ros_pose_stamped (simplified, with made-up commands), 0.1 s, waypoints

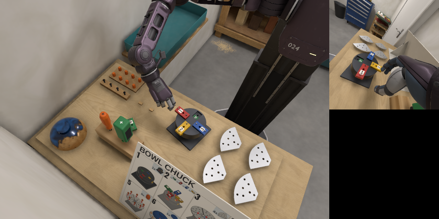R 452 -320 188, -10 8 -99, 36 93 4, 40, tips 13 13 105, 20 65 105, 6 65 105, -8 34 55, -18 33 50. Base. Camera 820 -94 854, -43 -27 -86, -56 83 2
pose: {position: {x: 0.4521, y: -0.3197, z: 0.1880}, orientation: {x: -0.184, y: -0.981, z: -0.030, w: 0.059}}
gripper: {position: 0.0396}
thumb: {thumb_x: 0.0126, thumb_y: 0.0131, thumb_z: 0.1046}
index: {index_x: 0.0203, index_y: 0.0651, index_z: 0.1055}
middle: {middle_x: 0.0058, middle_y: 0.0654, middle_z: 0.1053}
ring: {ring_x: -0.0084, ring_y: 0.0338, ring_z: 0.0555}
little: {little_x: -0.0181, little_y: 0.0332, little_z: 0.0497}
base: {forward: 0.0000, left: 0.0000, turn_left: 0.000}

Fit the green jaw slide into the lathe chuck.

pose: {position: {x: 0.4536, y: -0.3236, z: 0.1883}, orientation: {x: -0.211, y: -0.975, z: -0.031, w: 0.063}}
gripper: {position: 0.0398}
thumb: {thumb_x: 0.0125, thumb_y: 0.0133, thumb_z: 0.1046}
index: {index_x: 0.0203, index_y: 0.0652, index_z: 0.1054}
middle: {middle_x: 0.0058, middle_y: 0.0655, middle_z: 0.1053}
ring: {ring_x: -0.0084, ring_y: 0.0330, ring_z: 0.0547}
little: {little_x: -0.0183, little_y: 0.0331, little_z: 0.0482}
base: {forward: -0.0003, left: -0.0003, turn_left: 0.000}
